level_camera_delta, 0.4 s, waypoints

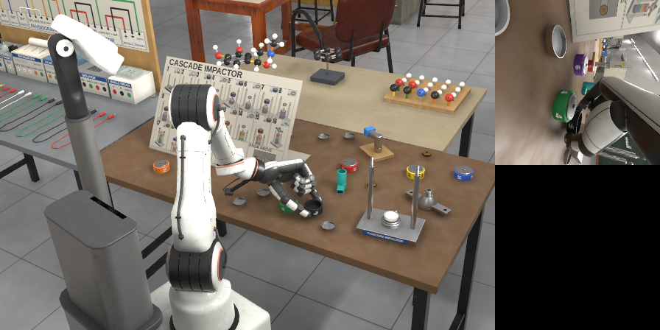R 115 1061 1488, 65 62 -44, 56 0 83, 30, tips 21 31 176, 22 102 178, 9 62 91, -14 58 81, -31 58 73. Base. Camera 1083, -4 52 85, 100 7 0

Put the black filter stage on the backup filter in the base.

R500490500504500505486t501521496i502480496m500502498r500502499l500501499 B500500500
